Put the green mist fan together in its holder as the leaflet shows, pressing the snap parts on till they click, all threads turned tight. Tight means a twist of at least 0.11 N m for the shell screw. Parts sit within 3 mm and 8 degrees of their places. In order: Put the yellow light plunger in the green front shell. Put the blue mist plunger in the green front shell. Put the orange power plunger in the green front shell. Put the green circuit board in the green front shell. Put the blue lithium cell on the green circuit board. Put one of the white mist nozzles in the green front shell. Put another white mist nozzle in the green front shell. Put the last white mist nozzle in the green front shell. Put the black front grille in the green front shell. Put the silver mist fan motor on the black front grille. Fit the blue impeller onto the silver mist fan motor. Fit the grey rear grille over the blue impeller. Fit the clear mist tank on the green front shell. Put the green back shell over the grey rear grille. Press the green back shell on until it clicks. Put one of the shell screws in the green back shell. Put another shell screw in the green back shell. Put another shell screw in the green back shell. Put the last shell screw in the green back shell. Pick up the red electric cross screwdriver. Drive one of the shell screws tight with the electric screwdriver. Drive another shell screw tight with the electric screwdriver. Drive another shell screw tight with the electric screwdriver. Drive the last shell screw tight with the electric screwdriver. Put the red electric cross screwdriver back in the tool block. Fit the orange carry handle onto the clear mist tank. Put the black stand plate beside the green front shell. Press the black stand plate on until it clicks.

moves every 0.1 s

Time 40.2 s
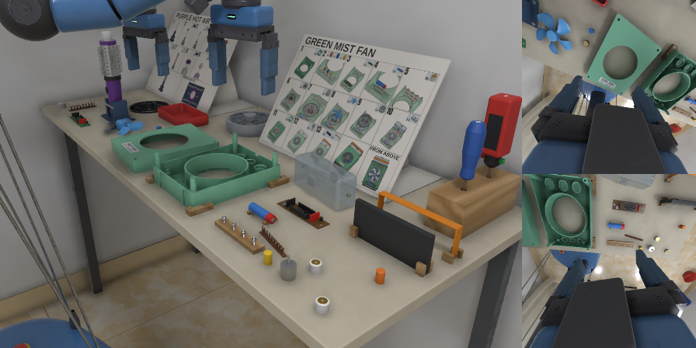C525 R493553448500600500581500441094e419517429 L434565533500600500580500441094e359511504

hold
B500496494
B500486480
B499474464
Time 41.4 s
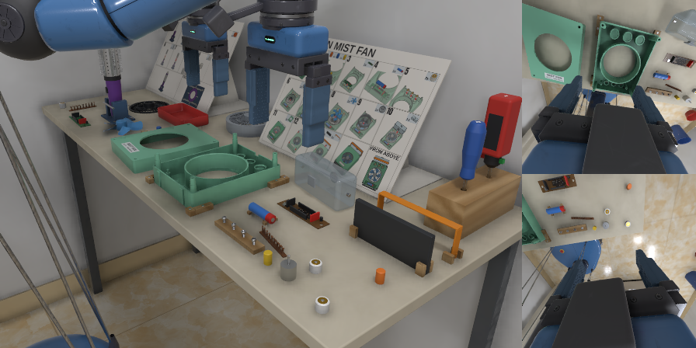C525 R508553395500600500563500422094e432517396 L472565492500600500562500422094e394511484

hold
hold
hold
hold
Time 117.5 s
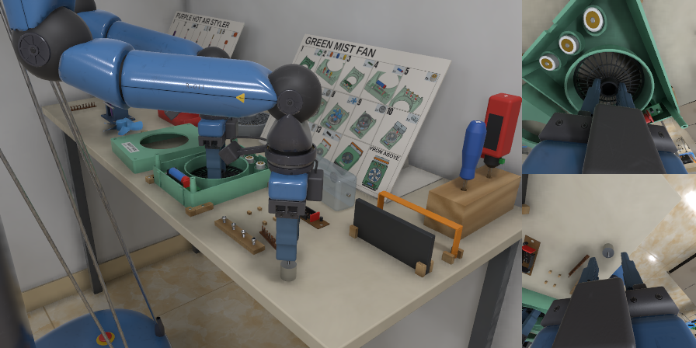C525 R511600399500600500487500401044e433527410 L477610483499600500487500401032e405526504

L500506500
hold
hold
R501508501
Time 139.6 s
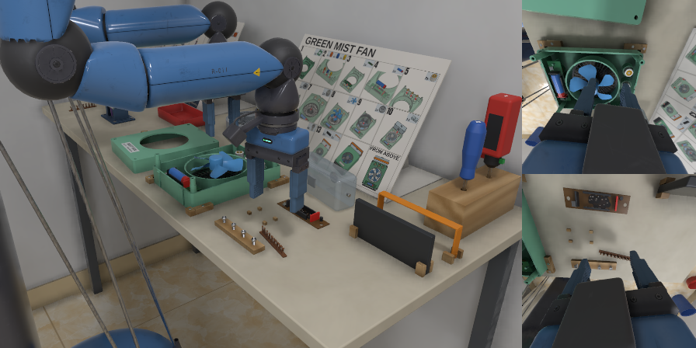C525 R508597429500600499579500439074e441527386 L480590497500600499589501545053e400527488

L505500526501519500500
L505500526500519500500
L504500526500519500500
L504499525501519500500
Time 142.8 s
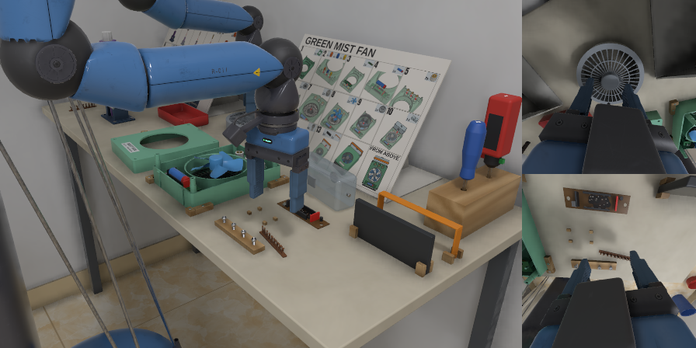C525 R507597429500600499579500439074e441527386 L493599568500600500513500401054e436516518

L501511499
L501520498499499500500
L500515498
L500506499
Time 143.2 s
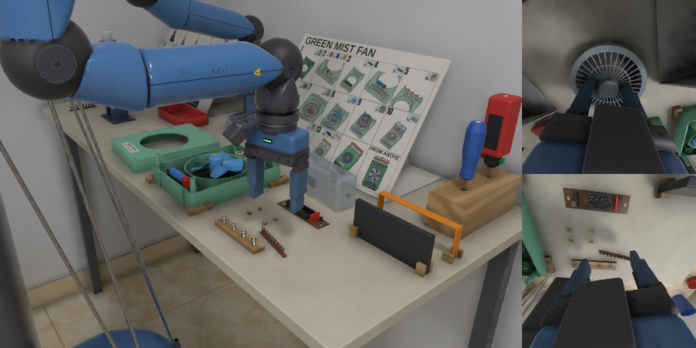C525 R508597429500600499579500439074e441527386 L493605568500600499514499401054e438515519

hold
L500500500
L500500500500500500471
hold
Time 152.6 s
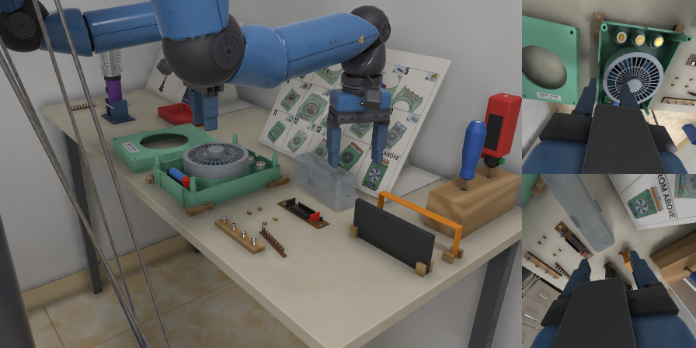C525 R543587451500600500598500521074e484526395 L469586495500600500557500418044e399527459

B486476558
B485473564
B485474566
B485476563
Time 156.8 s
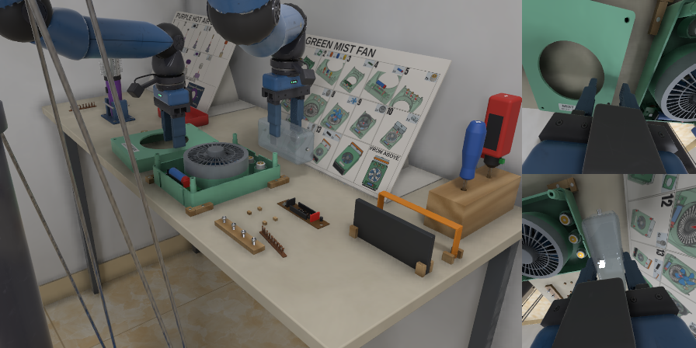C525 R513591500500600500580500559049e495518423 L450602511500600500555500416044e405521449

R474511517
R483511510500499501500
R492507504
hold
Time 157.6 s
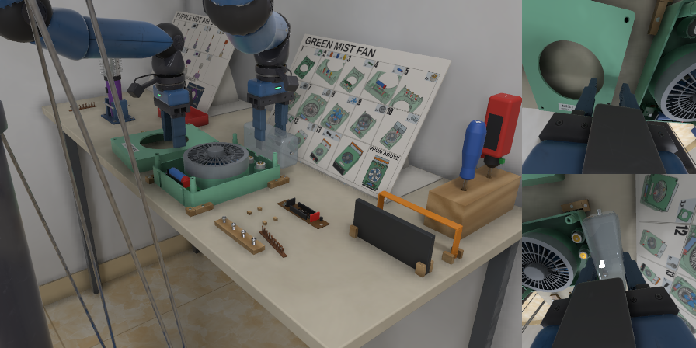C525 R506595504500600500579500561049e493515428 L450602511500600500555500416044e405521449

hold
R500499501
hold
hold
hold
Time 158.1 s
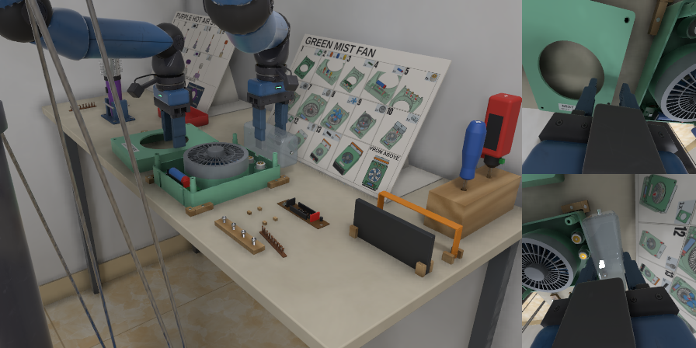C525 R506595505500600500579500561049e493515429 L450602511500600500555500416044e405521449

R497502497
R494504495500499499500
R495503495
R497502497
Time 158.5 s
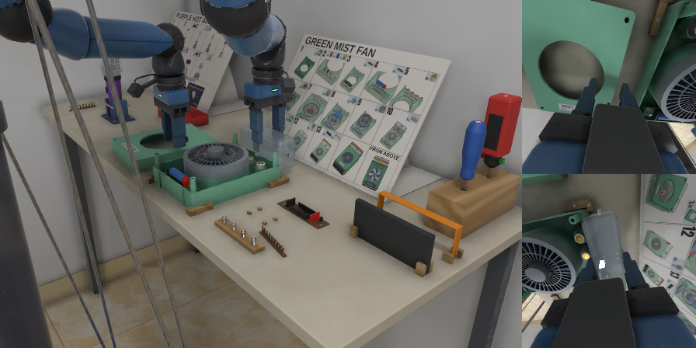C525 R505596503500600500579500561049e492516427 L450602511500600500555500416044e405521449

R499503499
R500504500
R500508500
R500512500
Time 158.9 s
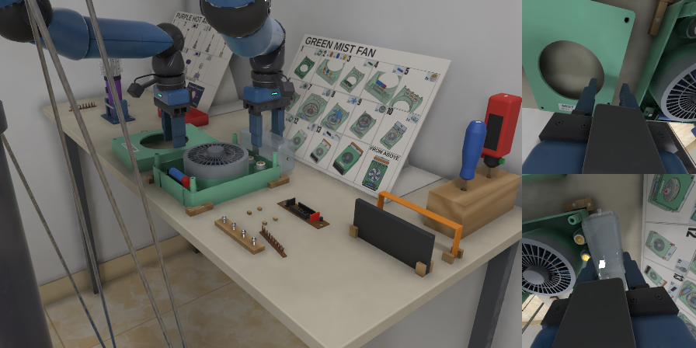C525 R504599503500600500579500561049e492516428 L450602511500600500555500416044e405521449

R500508500
hold
hold
hold
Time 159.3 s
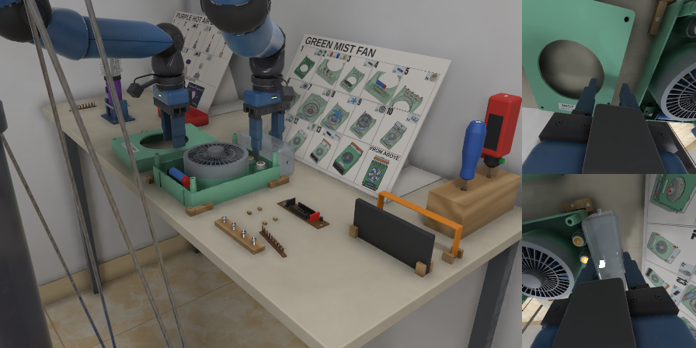C525 R504600503500600500579500561049e493515429 L450602511500600500555500416044e405521449

R500507499
R500511499
R500512499
R500512499 L501501501
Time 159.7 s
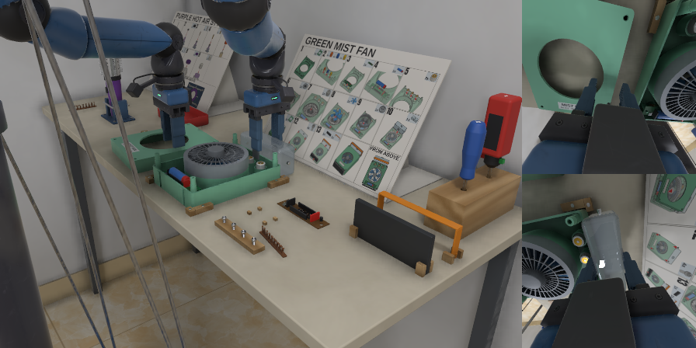C525 R504601503500600500579500561049e493514430 L450601510500600500555500416044e405521449

hold
R500511499
R500507499
R500502499
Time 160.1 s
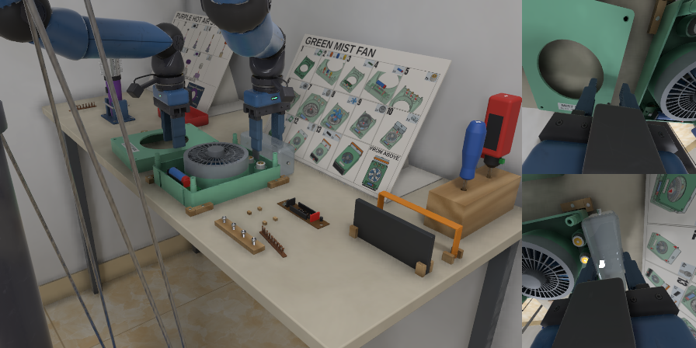C525 R504601503500600500579500561049e493515429 L450602511500600500555500416044e405521449

hold
R500502499
hold
hold
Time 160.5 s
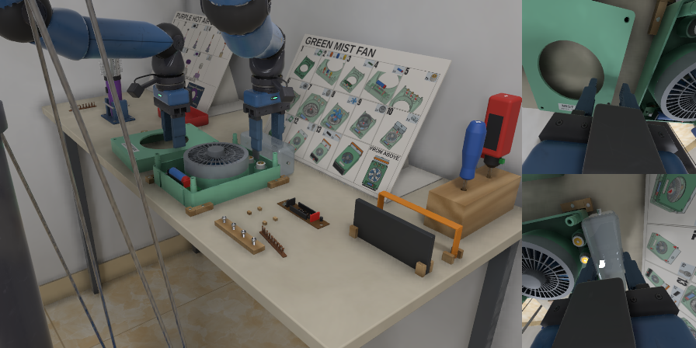C525 R504601503500600500579500561049e493515429 L450602511500600500555500416044e405521449

L501508500
L502515499
L502512499
L501506500
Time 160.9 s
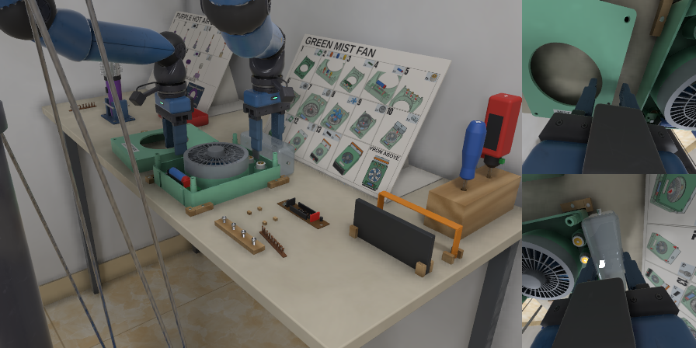C525 R504601503500600500579500561049e493515429 L451606511500600500555500416044e406520451

L500502500501500500500
hold
hold
R500502499500500500515 L500500500500500500470
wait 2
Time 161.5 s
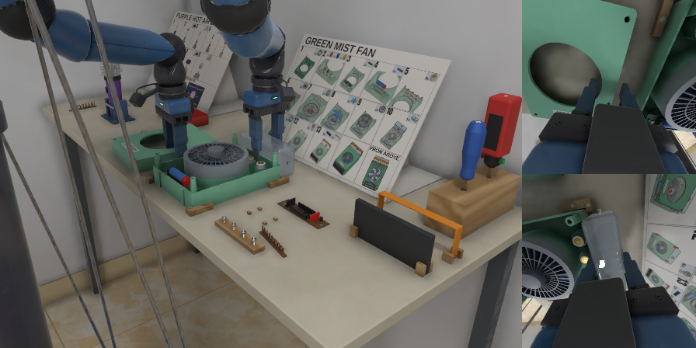C525 R504601503500600500579500561049e493515429 L451607511500600501555501416044e406520450

hold
hold
hold
hold
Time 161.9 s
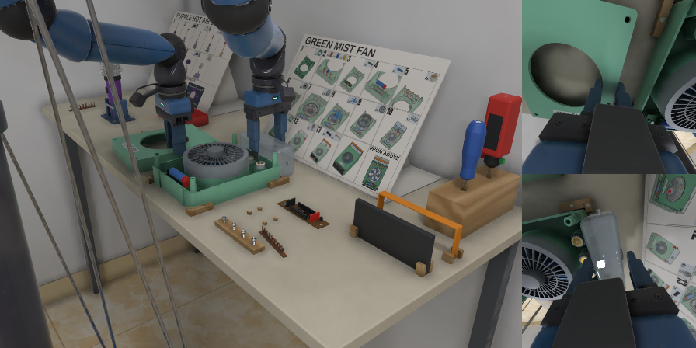C525 R505601503500600500579500561064e493515429 L451607511500600501555501416027e406520450

hold
R499500498
R499495499
R500488500
R500483500
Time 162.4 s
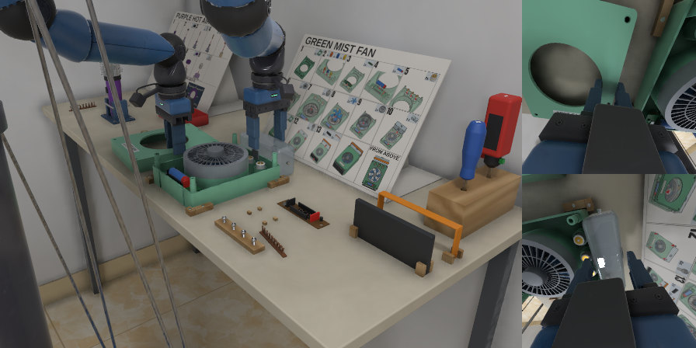C525 R504598503500600500579500561064e492516427 L451607511500600501555501416027e406520450

R500482498
R499483494500501500500
R497486486500502500500 L500499500
R494490472500504500500 L500495500
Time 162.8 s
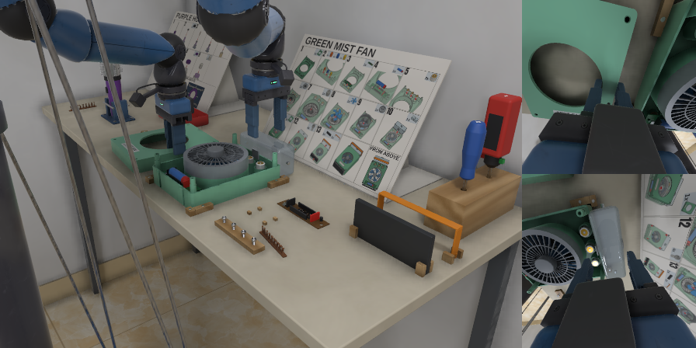C525 R504591500500600500580500560064e491519422 L451607511500600501555501416027e406520450

R493492460500506500460 L500489499
R492495452500506500460 L501478497
R491499448500506500460 L504467494500499500500
R492503446499507500500 L510461489
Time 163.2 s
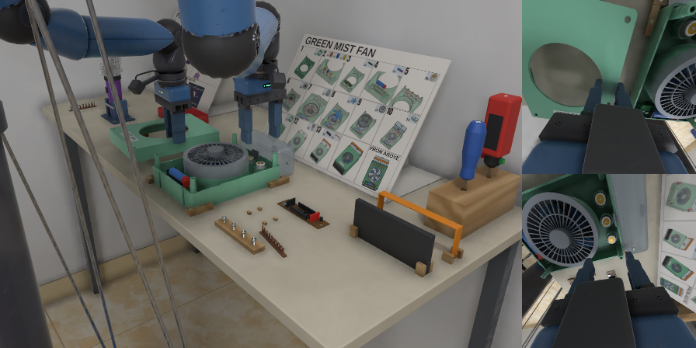C525 R500589480501600501585499553051e488526401 L452597510500600500555500417027e404522447

R494505446499507500469 L515461483500499500500
R496507446500507500500 L522467476500498500500
R497509446500507501500 L527474470
R496509447499507501500 L530481467500499501500
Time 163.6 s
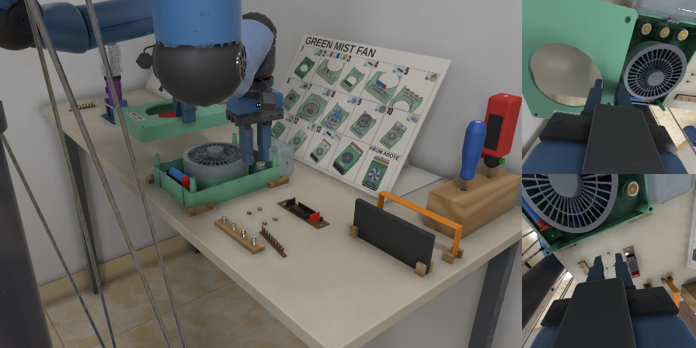C525 R498591456500600501590500543024e484527377 L461583499500600501557500418027e404523442

R495508447500507500500 L532487466500498500500
R494507447500507500500 L532492465
R494507448500506500500 L532497464499499500500
R495508450500506500500 L530503467499498500500
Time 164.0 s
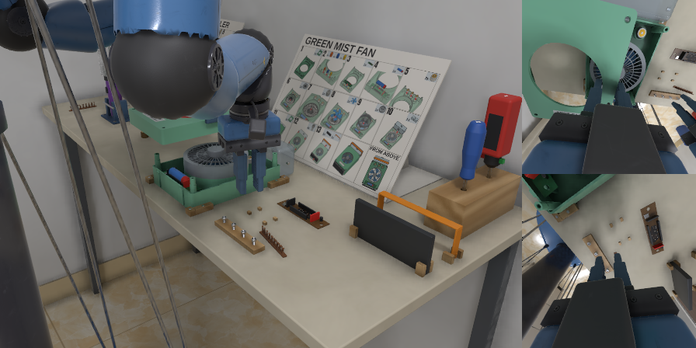C525 R496595433500600501594500534020e479522355 L475579484500600500559501419027e409522439

R495509454499506500500 L526509472
R496510466499505500500 L518513480
R497509478500503500500 L510514489
R498505490 L504509496500499500500
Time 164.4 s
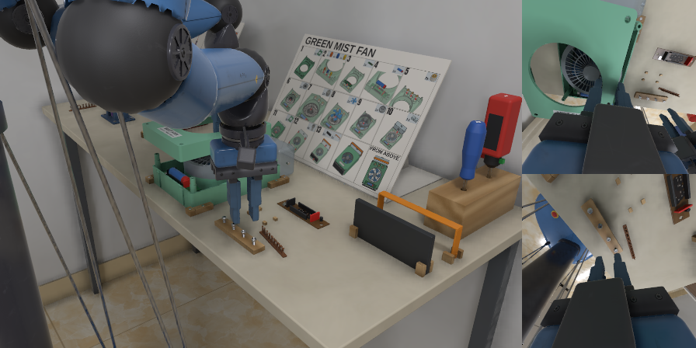C525 R494599417500600500596500527020e475517343 L483584474500600500560500420027e413522437

hold
R500500500
hold
hold
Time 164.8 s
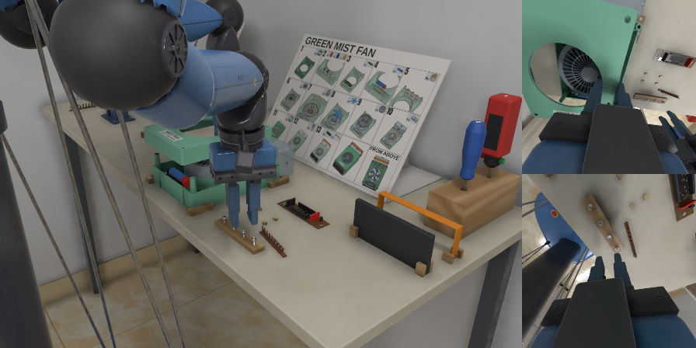C525 R494599416500600500596500527020e475516342 L484585474500600500561500421027e413521437

L499499500501500500500
hold
R500500499 L500500500
hold
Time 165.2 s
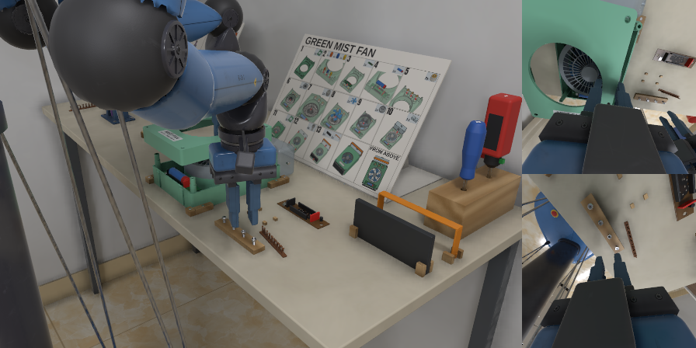C525 R494599416500600500596500527020e474516342 L483585474500600500561501421027e413522437

hold
hold
R500500500 L507502490
L513505481
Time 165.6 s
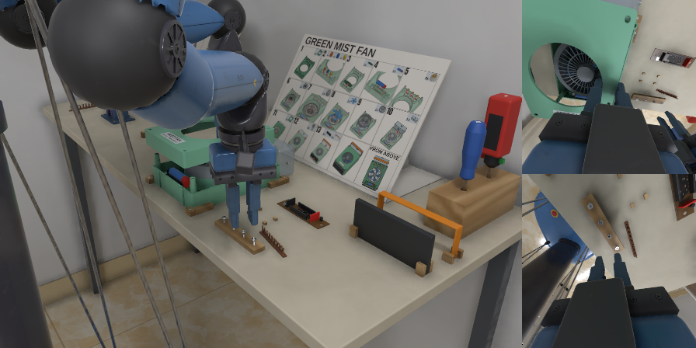C525 R494599416500600500596500527020e474516342 L486586471500600500561501421027e414521437

L511504485
L505502493
L502504498
L500506500
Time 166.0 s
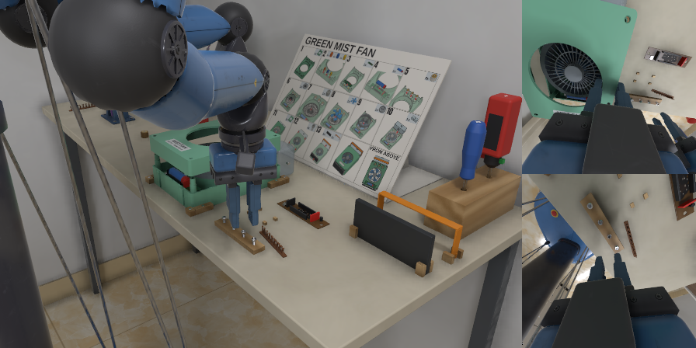C525 R494599416500600500596500527020e474516342 L488588468500600501561501421027e415521436

L500507500
L500507500
L500504500
hold
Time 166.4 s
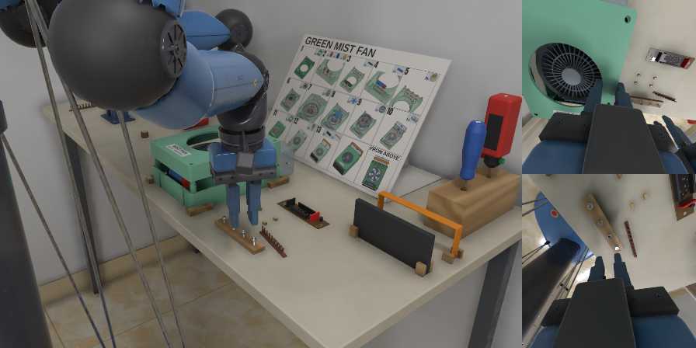C525 R494599416500600500596500527020e474516342 L488591468500600500561501421027e416521436

hold
hold
hold
L500506500
L500513500
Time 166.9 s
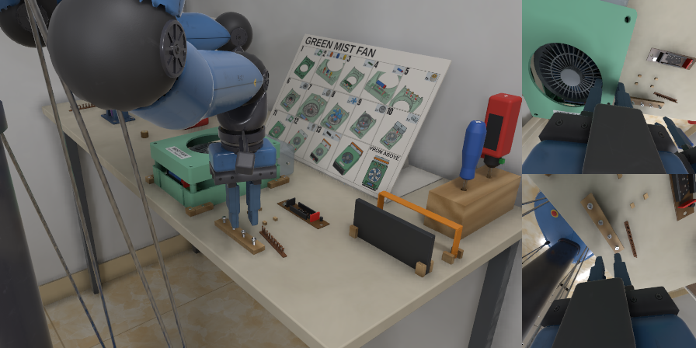C525 R494599416500600500596500527020e474516342 L488593468500600500561501421027e416521436

L500514500
L500511500
L500506500
hold
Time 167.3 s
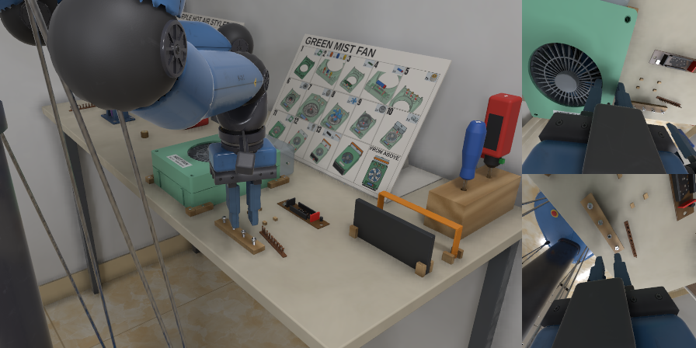C525 R494599416500600500596500527020e474516342 L488596468499600501561501421027e417520437

hold
L499501500500500500511
hold
hold
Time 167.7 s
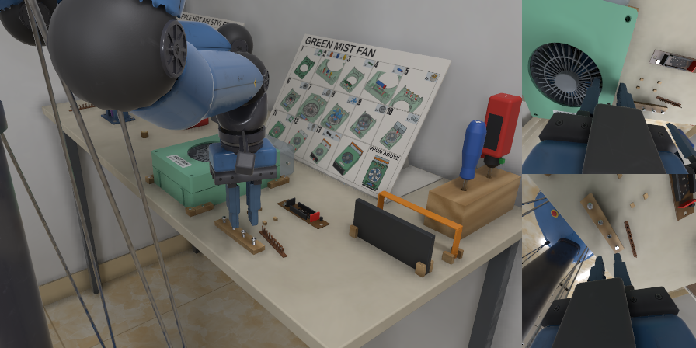C525 R494599416500600500596500527020e474516342 L488597468500600500561501421038e417520437

hold
L499499500
L498492501
L495485503
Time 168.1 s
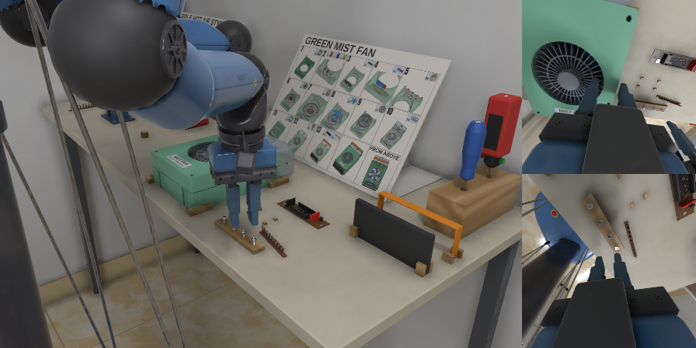C525 R494599416500600500596500527020e474516342 L487594469500600501561501421038e416521436

L487488506
L480496509500500500540
L478500510500500500540
L480500509500500500540
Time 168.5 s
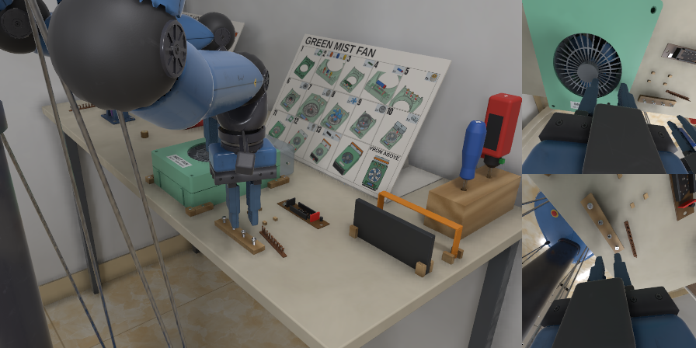C525 R494599416500600500596500527020e474516342 L479592473500600501561500421038e410523435

L481500509499500500540
L481500508499500500540
L483502508500500500535
L486504507
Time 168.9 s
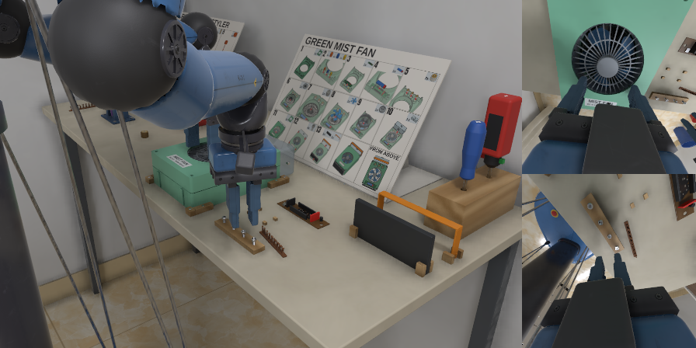C525 R494599416500600500596500527020e474516342 L471593476500600500561500421078e404524434

L492507504
L497509501
L499506500
hold
